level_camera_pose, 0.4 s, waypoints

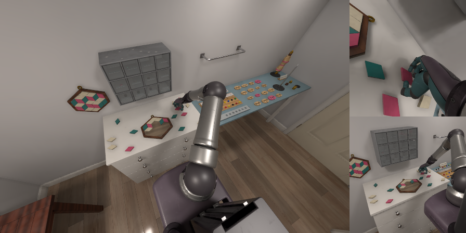R 32 783 723, 0 100 0, -76 0 65, 17, tips 17 24 107, 18 68 108, 6 43 71, -9 40 63, -21 39 57. Base. Camera 796, 0 78 63, 100 0 0
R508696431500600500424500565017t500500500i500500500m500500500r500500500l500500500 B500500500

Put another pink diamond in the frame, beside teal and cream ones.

R498688421500600499444500583002t500503499i500497499m500500496r499501497l500501497 B500501500
